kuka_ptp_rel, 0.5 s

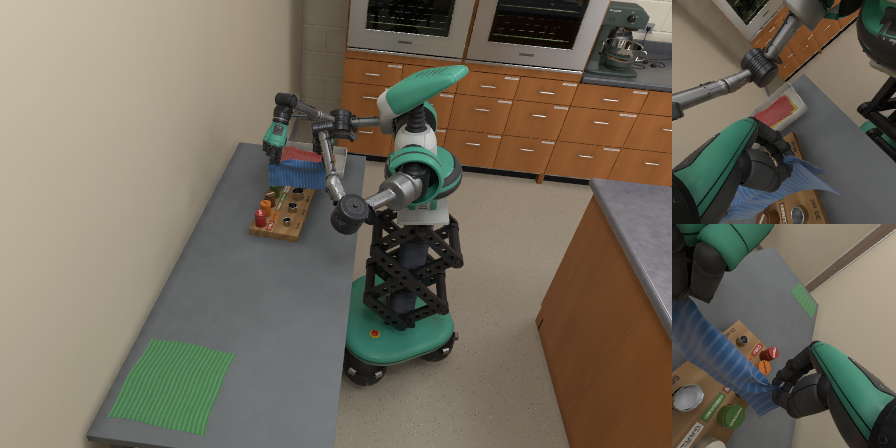R joints 81 11 -46 80 76 -89 -36, 541 58 217, 17 0 -99, 0 100 0, 1, tips 15 34 125, 24 51 126, 5 49 125, -10 43 56, -22 42 51. L joints 94 55 -63 125 111 -75 -18, 358 57 229, 3 0 -100, -1 100 0, 0, tips 14 -42 122, 24 -55 125, 6 -55 124, -10 -43 56, -22 -42 51. Torso joints 229. Base. Camera 216 1607 1190, 4 -78 -62, -99 -11 7

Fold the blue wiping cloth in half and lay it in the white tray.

R: GRIP(0.0)
SET_base({forward -0.2, left -76.8, turn_left -0.10})
